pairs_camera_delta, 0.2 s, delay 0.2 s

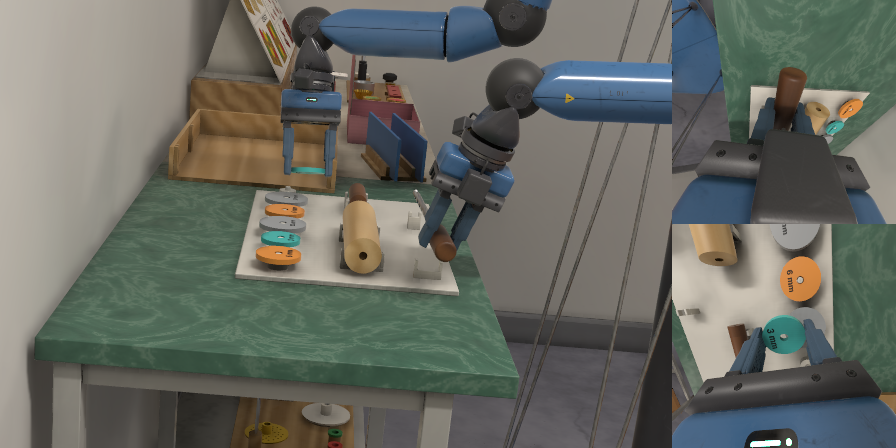R -45 -89 1771, -5 100 -2, -100 -5 -7, 54. L 135 21 1443, -39 84 36, -92 -36 -16, 27. Base. Camera 476, 9 -96 -27

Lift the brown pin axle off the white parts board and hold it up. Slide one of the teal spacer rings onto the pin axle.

R: position x=+34 y=+3 z=-79 rotation rx=-16.6 ry=-2.2 rz=-2.8 grip=-10 | L: position x=+5 y=+8 z=-78 rotation rx=-1.0 ry=-7.5 rz=+15.8 grip=-27 | base forward=+0 left=+0 turn_left=+0.0
